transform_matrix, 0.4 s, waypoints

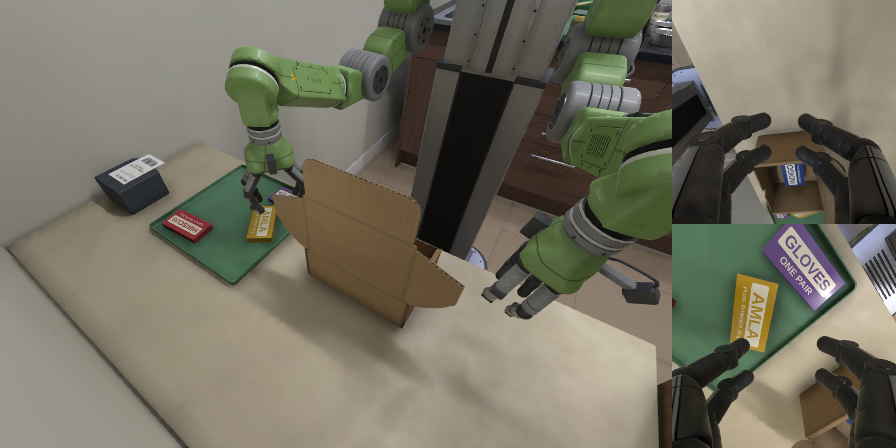R 503 -241 104, -1 0 -100, -77 64 1, 65, tips 18 -41 146, 18 40 146, -18 40 146, -18 -41 146. L 506 219 150, -4 -20 -98, 99 -17 0, 25, tips 18 21 147, 18 -21 146, -18 -21 146, -18 21 146. Base. Camera 847 158 542, -57 -41 -71, -57 82 -2
right matrix: -0.642 -0.767 -0.005 0.503 -0.767 0.642 0.005 -0.241 0.000 0.007 -1.000 0.104; gripper: 0.065; thumb: 0.018 -0.041 0.146; index: 0.018 0.040 0.146; middle: -0.018 0.040 0.146; ring: -0.018 -0.041 0.146
left matrix: 0.162 0.986 -0.035 0.506 0.965 -0.166 -0.203 0.219 -0.206 -0.001 -0.979 0.150; gripper: 0.025; thumb: 0.018 0.021 0.147; index: 0.018 -0.021 0.146; middle: -0.018 -0.021 0.146; ring: -0.018 0.021 0.146
base: 0.000 0.000 0.000

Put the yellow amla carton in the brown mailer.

right matrix: -0.806 -0.592 -0.004 0.519 -0.592 0.806 -0.005 -0.295 0.006 -0.001 -1.000 0.081; thumb: 0.018 -0.040 0.146; middle: -0.018 0.041 0.146; ring: -0.018 -0.040 0.146
left matrix: 0.162 0.986 -0.036 0.506 0.966 -0.165 -0.200 0.219 -0.203 -0.002 -0.979 0.150; gripper: 0.026
